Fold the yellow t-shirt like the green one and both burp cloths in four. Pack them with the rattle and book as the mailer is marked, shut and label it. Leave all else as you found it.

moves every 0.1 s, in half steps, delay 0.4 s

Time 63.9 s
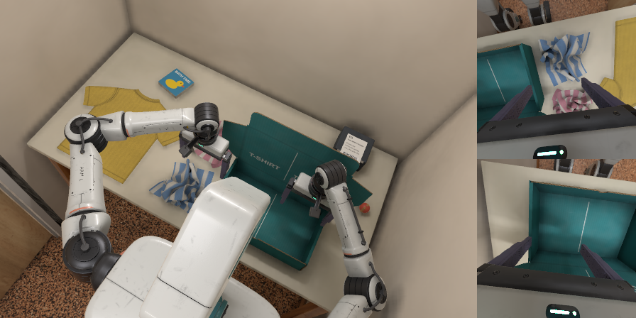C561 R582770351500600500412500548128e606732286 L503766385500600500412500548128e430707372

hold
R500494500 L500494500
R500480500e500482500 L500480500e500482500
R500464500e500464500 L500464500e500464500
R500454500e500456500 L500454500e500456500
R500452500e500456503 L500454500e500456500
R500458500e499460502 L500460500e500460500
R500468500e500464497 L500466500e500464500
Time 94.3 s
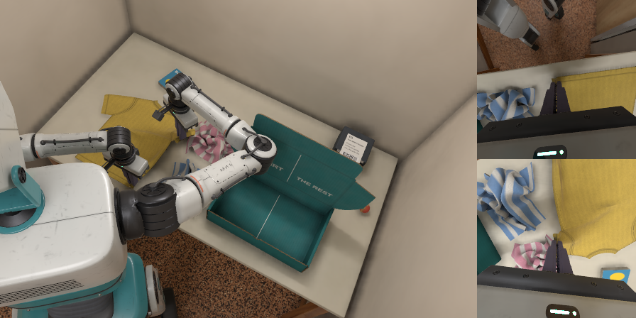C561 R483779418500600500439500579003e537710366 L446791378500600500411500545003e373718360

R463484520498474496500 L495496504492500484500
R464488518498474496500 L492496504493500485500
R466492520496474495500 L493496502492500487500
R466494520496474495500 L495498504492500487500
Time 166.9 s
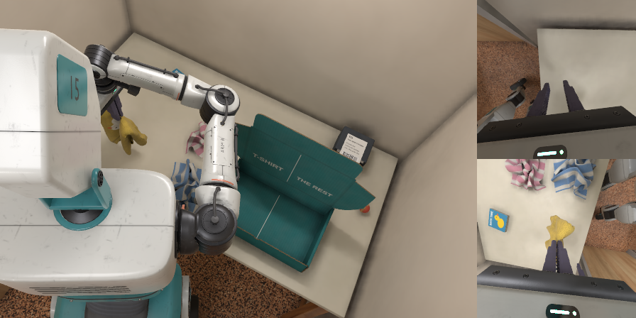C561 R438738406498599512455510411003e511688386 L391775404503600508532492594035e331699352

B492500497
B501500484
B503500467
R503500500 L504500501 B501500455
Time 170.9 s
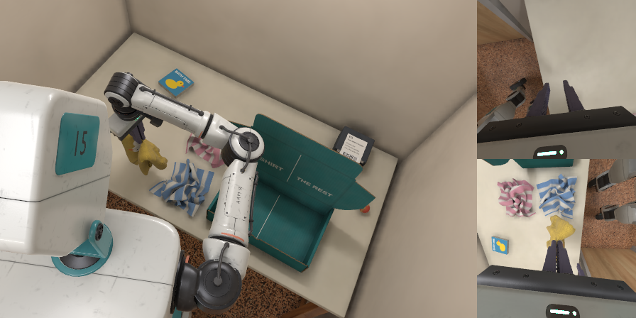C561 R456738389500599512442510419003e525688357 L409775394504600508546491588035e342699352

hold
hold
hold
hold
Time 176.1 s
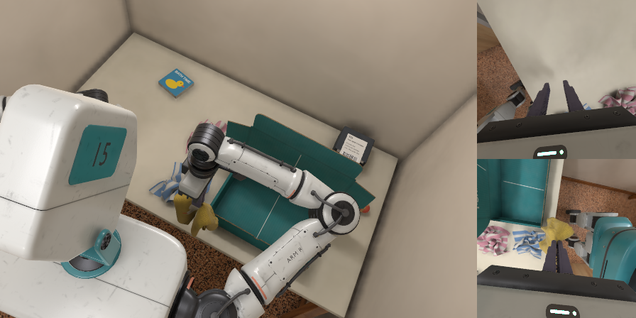C561 R502729338495600491456490411003e572678316 L435775400506600506564491577035e360699373

R548518476
R539518481497502500500
R527514487
R515506493
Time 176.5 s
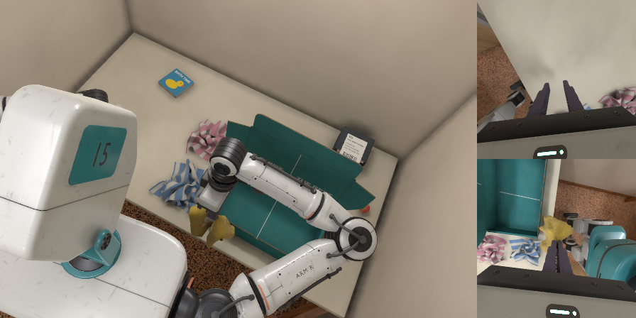C561 R514731330494599489456487411003e582682302 L435775400506600506564491577035e360699373

hold
hold
hold
hold
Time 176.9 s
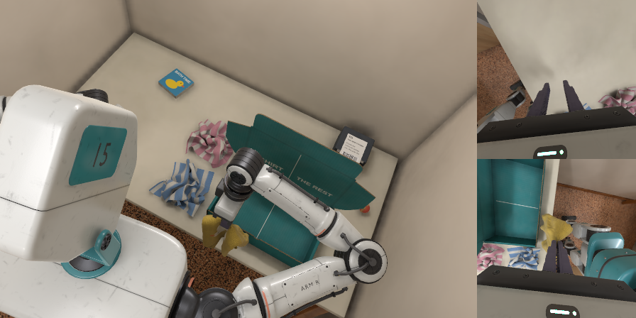C561 R520734327494599488455486412003e585685295 L435775400506600506564491577035e360699373

hold
hold
hold
hold
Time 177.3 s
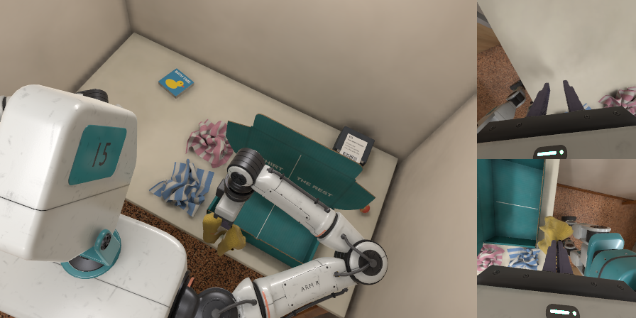C561 R520734327494599488455486412003e585685294 L435775400506600506564491577035e360699373

hold
hold
hold
hold
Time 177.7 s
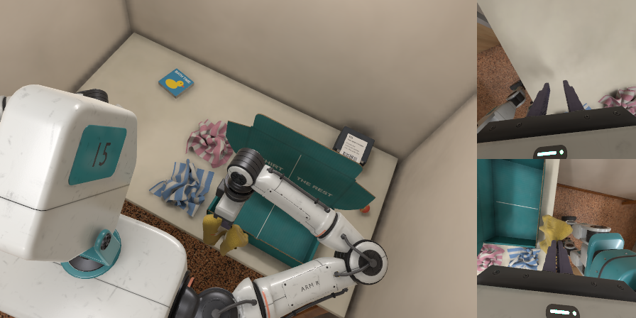C561 R520734327494599488455486412003e585685294 L435775400506600507564491577035e360699373

hold
hold
hold
hold
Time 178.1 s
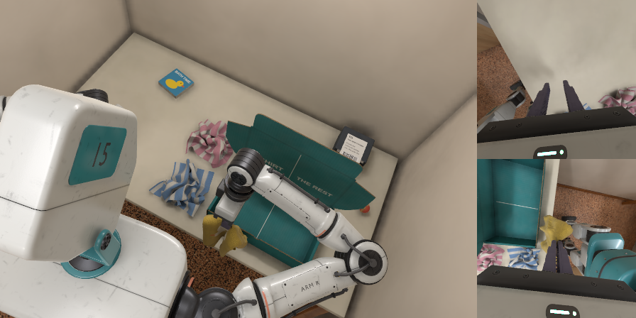C561 R520734327494599488455486412003e585685294 L435775400506600507564491577035e360699373

hold
hold
hold
hold
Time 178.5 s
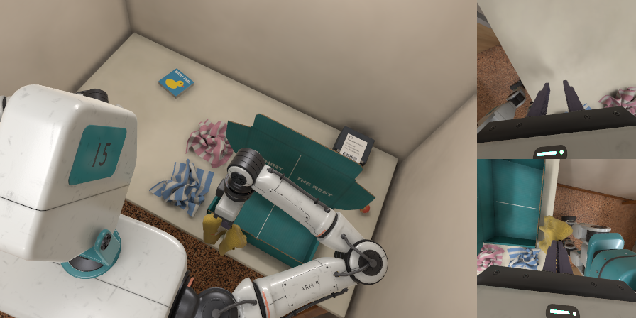C561 R520734327494599488455486412003e585685294 L435775400506600507564491577035e360699373

hold
hold
hold
hold
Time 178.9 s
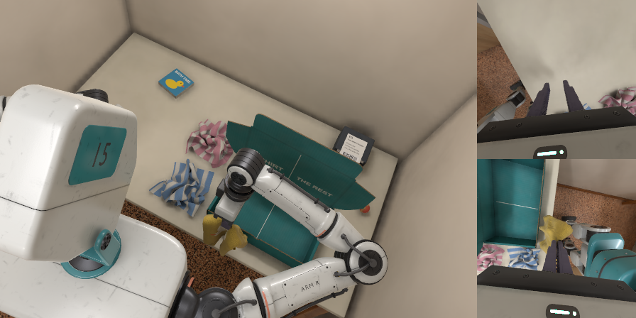C561 R520734327494599488455486412003e585685294 L435775400506600507564491577035e360699373

hold
R502514501
R505530504503500500500
R507542508504502498500
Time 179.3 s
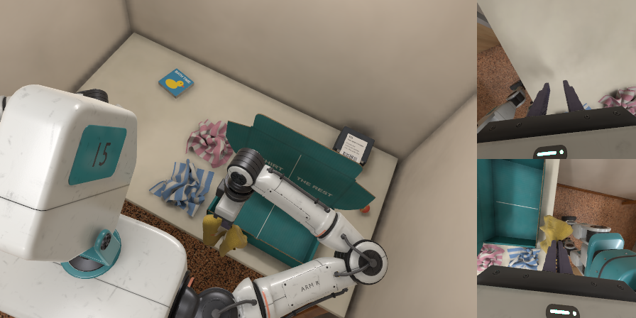C561 R520734327494599488455486412003e585685294 L435775400506600507564491577035e360699373

R511548513505502496500e506512489
R514542525508502496500
R518530536511502496500
R526524546512500494500
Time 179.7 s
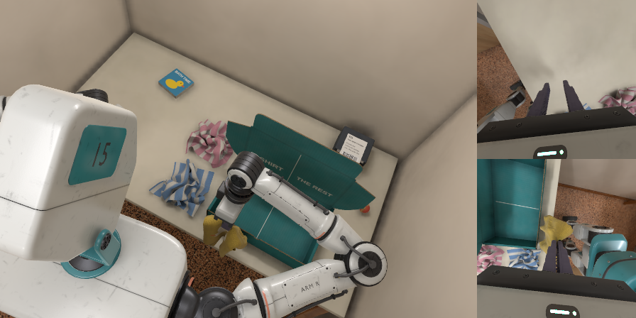C561 R521740327494599489455488412003e586688293 L435775400506600507564491577035e360699373

R529520551515500493500
R528522553516500492500
R529524551517500490500
R528524550520500490500
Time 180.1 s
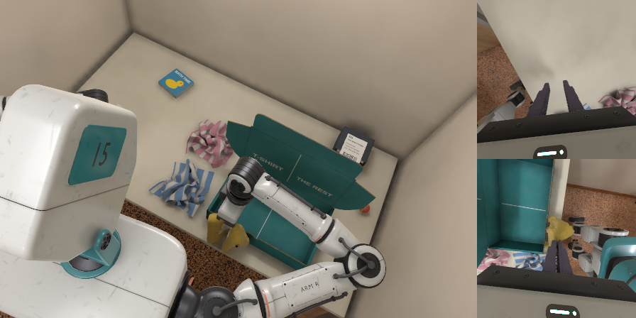C561 R526748335498600496454495412003e586690292 L435775400506600507564491577035e360699373

R524526548520500490500
R524530545519500491500
R524534542519500491500
R522538538516500492500
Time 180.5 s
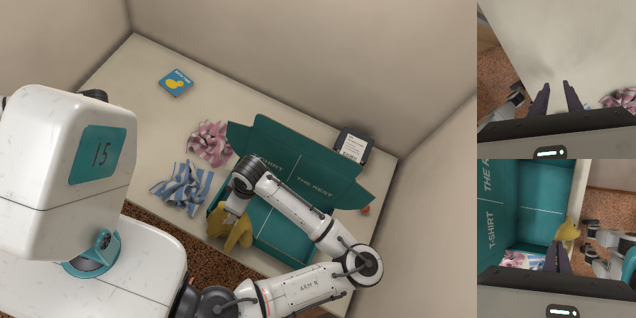C561 R532753347505600509454510412003e586692292 L435775400506600506564491577035e360699373

R522538538516500492500
R520540537516500492500
R518542536516500492500
R517542535515500493500e497516500
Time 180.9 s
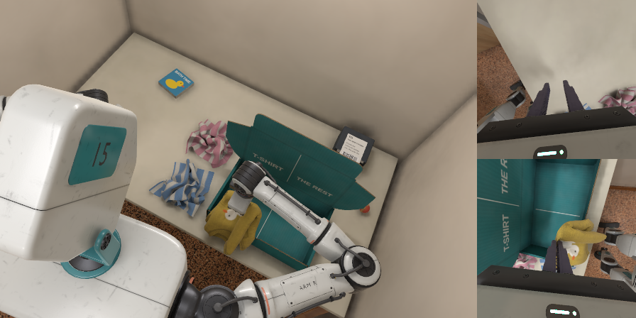C561 R536760355510597520455523414003e586695292 L435775400506600507564491577035e360699373

R518542533515500493500e496514502
R518544533515500493500
R518544533515500493500
R519542531513500492500
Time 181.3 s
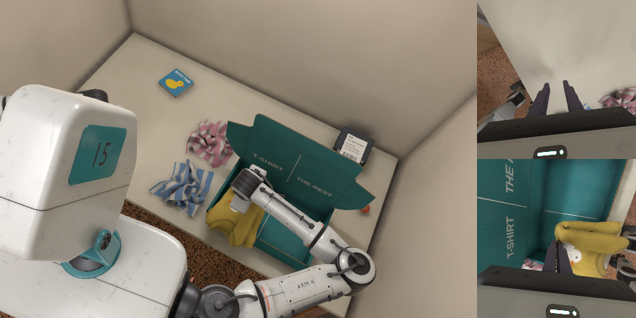C561 R541770364517593532457536417003e585700292 L435775400506600507564491577035e360699373

R517540530512500494500
R514532525508500496500
R510522517505500496500
R506512509504500498500
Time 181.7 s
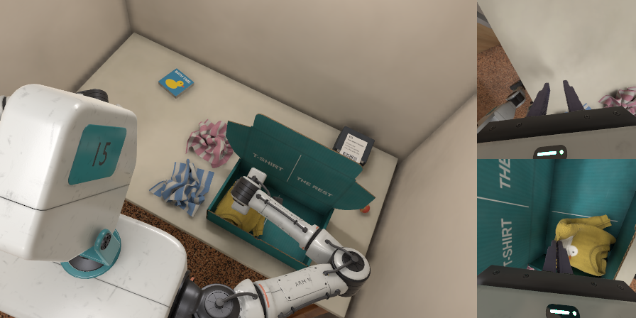C561 R545779371521589540458545421003e584703292 L435775400506600507564491577035e360699373

hold
hold
hold
hold
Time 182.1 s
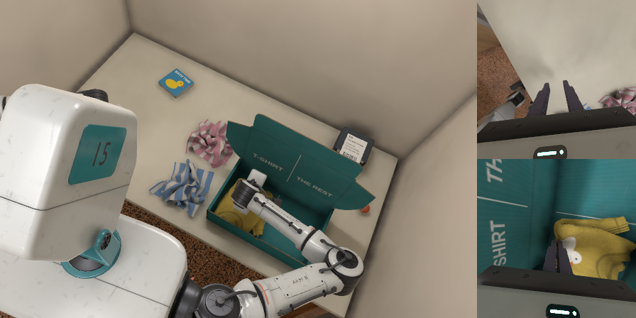C561 R548785375524586545460551424003e583707293 L435775400506600507564491577035e360699373

R502504507
R504510511
R504514511
R504514511
R506514509
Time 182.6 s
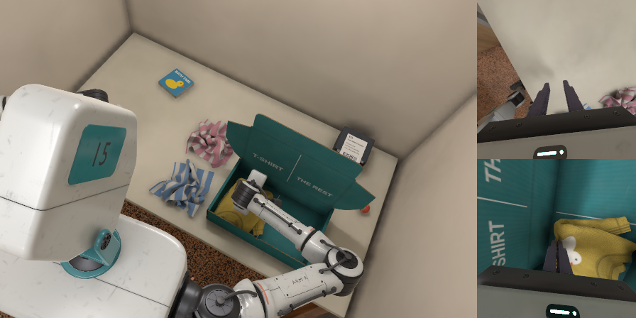C561 R548786376524586545460551424003e583708294 L435775400506600507564491577035e360699373

R506514509
R504510505
hold
hold
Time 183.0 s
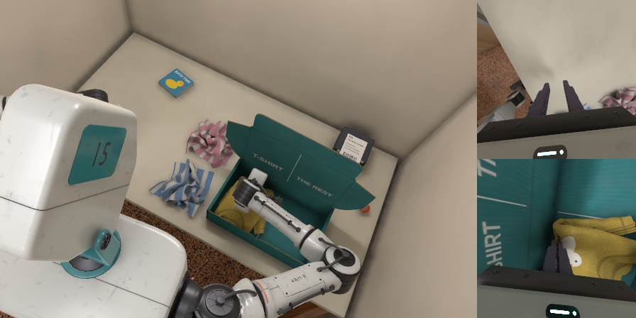C561 R549789378524586545460551424003e582709295 L435775400506600507564491577035e360699373

hold
hold
R500500500500500500521
R500498500
R502494501
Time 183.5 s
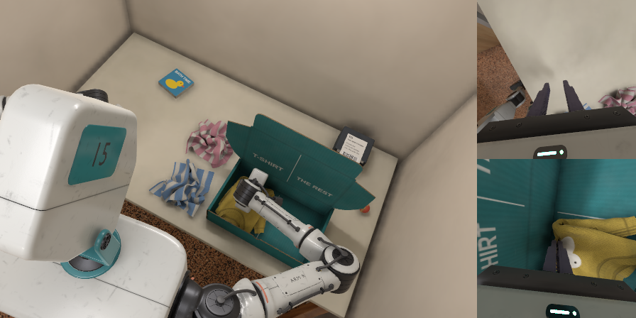C561 R550790379524586545460551424003e582710295 L435775400506600507564491577035e360699373

R502492501
R498490499
R496486495
R494472491497500500500
R491458486492500504500
R484446478486500509500
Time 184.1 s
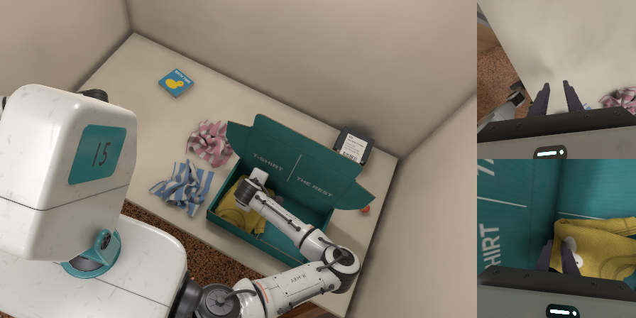C561 R550789379524586545460551424024e582709295 L435775400506600506564491577035e360699373

R476440472479500512500e504460511
R470438470473500513500
R464442471472500514500
R465452474472500514500
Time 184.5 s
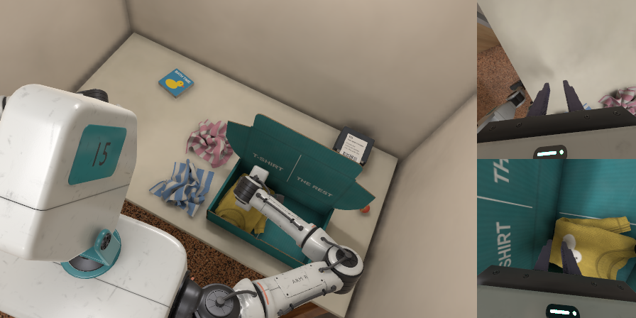C561 R548781376522588542459547422024e583705294 L435775400506600506564491577035e360699373

R468460479472500514500
R475472484473500513500
R481486489479500512500
R489494494488500506500
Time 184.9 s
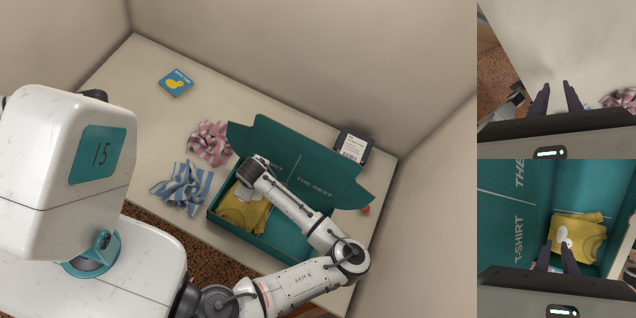C561 R541768370512596524455527415024e583698299 L435775400506600506564491577035e360699373

hold
hold
hold
hold
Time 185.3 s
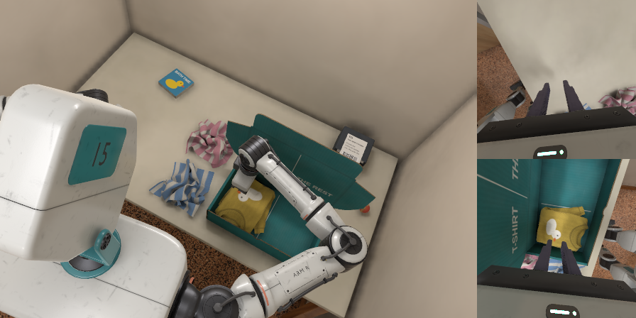C561 R536763367503600507454507412024e581696304 L435775400506600507564491577035e360699373

R519506481
R540510462497500500500
R556518444496500502500
R563528435495500504500
R563538435495500504500
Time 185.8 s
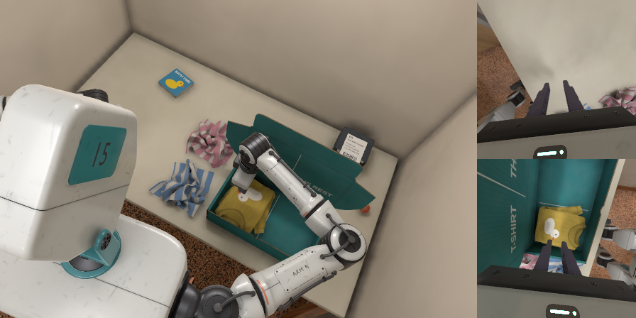C561 R536763366503600506454507412024e582696302 L435775400506600506564491577035e360699373

R555544439495500504500
R545548446496500502500
R538554451497500500500
R532566459497500500500
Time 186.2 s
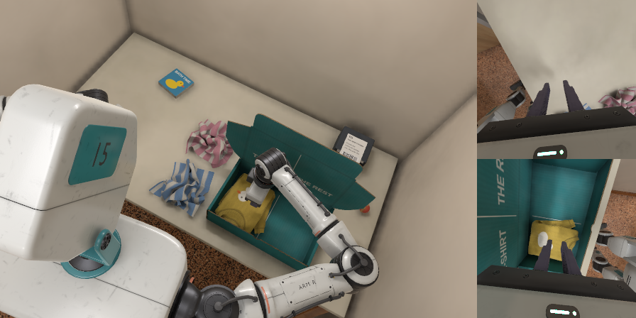C561 R547767355502600504454504412024e586696289 L435775400506600506564491577035e360699373

R524572468
R513568482e499510494
R501556496e498508509
R490530507
